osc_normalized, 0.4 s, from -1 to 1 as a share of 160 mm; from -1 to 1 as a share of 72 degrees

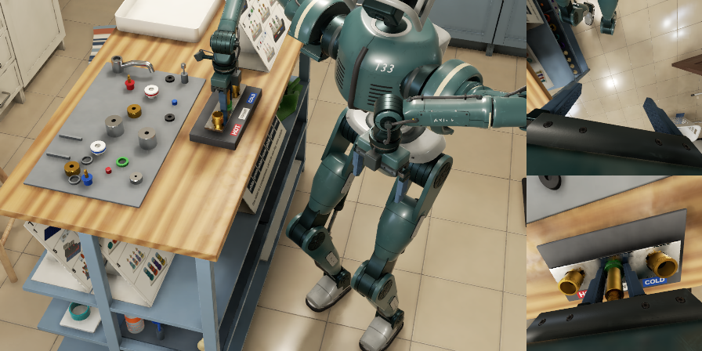R 238 -393 63, 0 0 -100, -88 -47 0, 33. L 343 237 257, 0 0 -100, 0 100 0, 110. Base. Camera 1367 901 1485, -50 -50 -71, -71 70 0

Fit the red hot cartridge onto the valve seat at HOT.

[0.001, 0.001, 0.032, 0.000, 0.000, 0.000, 0.20, 0.000, 0.000, 0.000, 0.000, 0.000, 0.000, -1.00, 0.000, 0.000, 0.000]
